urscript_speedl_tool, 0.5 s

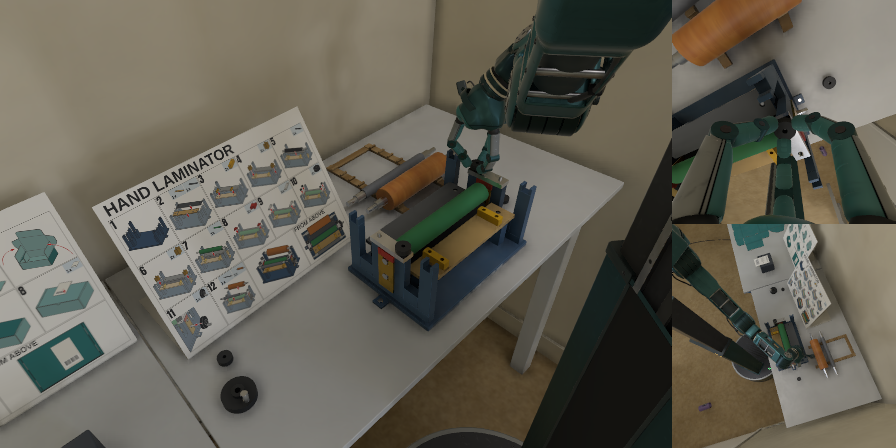R 244 542 783, 1 100 -1, 97 -1 -25, 20, tips 0 -17 151, 17 10 151, -16 9 151. Base. Camera 695, -5 66 75, 100 7 0

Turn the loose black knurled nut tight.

speedl(in_tool([-0.002, 0.001, 0.001, 0.00, -0.01, 1.32]), a=5)
rq_move(215)
set_thumb([0.000, 0.000, 0.000])
set_index([0.000, 0.000, 0.000])
set_middle([0.000, 0.000, 0.000])
set_base([0.000, 0.000, 0.000])
